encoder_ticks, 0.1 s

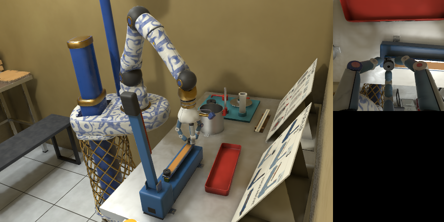R joints 52 27 8 109 -5 45 93, 369 -311 906, 1 0 -100, -70 -71 0, 33, tips 0 -24 146, 22 12 146, -21 12 146. Torso joints 514. Base. Camera 476 -1286 1533, -17 88 -45, 98 15 -10
2638,2350,2139,3283,1995,2559,3110,33,0,-24,146,22,12,146,-21,12,146,514,0,0,2048

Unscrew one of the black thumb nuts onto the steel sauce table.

2578,2345,2066,3286,2038,2557,3382,33,0,-25,146,21,11,146,-21,12,146,514,0,0,2048
